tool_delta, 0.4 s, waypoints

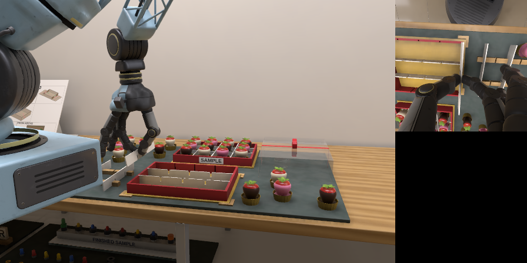R -168 240 931, 5 100 -1, -97 5 25, 0, tips 0 -11 175, 30 95 176, 0 8 177, -30 99 175. Camera 353, 0 21 98, 100 2 0

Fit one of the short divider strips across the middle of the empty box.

R499390529509500500500t500514493i500500500m500476487r500500500
